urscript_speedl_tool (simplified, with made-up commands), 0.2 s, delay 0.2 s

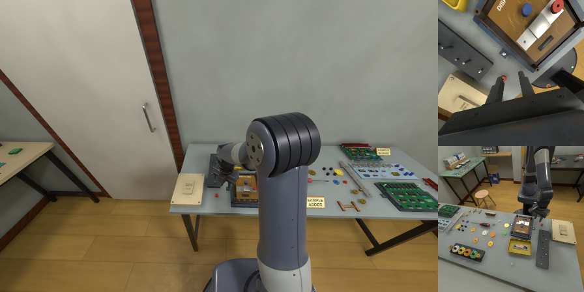R 33 616 430, 1 100 0, 84 0 -55, 34. Base. Camera 1504, 0 64 77, 100 0 0

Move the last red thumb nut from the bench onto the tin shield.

speedl(in_tool([-0.017, -0.070, 0.090, 0.04, 0.01, -1.73]), a=5)
rq_move(177)
set_base([0.000, 0.000, 0.00])
